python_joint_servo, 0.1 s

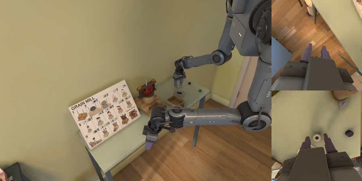R joints 1 1 40 66 -2 -67 13, 315 -479 31, 0 0 -100, -78 -63 0, 48. L joints -8 -1 3 97 3 -74 -3, 435 270 167, 26 2 -97, 6 -100 0, 34. Torso joints 705. Base. Camera 300 790 908, 25 -77 -59, -96 -25 -9
right.servo_j([0.010, 0.025, 0.692, 1.147, -0.034, -1.169, 0.231])
right.gripper.move(0.048)
left.servo_j([-0.146, -0.024, 0.060, 1.697, 0.052, -1.287, -0.053])
left.gripper.move(0.034)
torso.move(0.705)
base.move(0.000, 0.000, 0.000)

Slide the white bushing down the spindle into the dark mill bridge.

right.servo_j([0.019, 0.033, 0.691, 1.111, -0.033, -1.144, 0.231])
